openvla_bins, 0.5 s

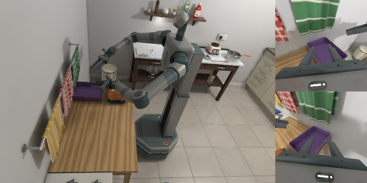R -438 -227 1788, -67 71 -21, -64 -41 65, 60. L -377 -61 1594, -83 -4 55, 43 -67 60, 60. Base. Camera 1238, 13 -75 -65

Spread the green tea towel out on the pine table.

96 116 125 101 78 148 120 80 146 85 139 116 178 120 128 128 128
